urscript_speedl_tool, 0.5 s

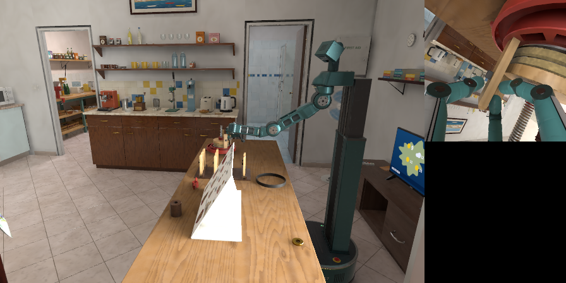R 127 511 1959, -33 44 84, -93 1 -38, 21, tips 0 -27 152, 13 7 149, -13 7 149. Base. Camera 635, 0 28 96, 100 0 0

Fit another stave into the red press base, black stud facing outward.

speedl(in_tool([-0.003, -0.001, -0.037, 0.00, 0.00, 0.00]), a=5)
rq_move(169)
set_thumb([0.000, 0.001, 0.001])
set_index([0.021, 0.013, 0.004])
set_middle([-0.013, 0.007, 0.003])
set_base([0.000, 0.000, 0.000])
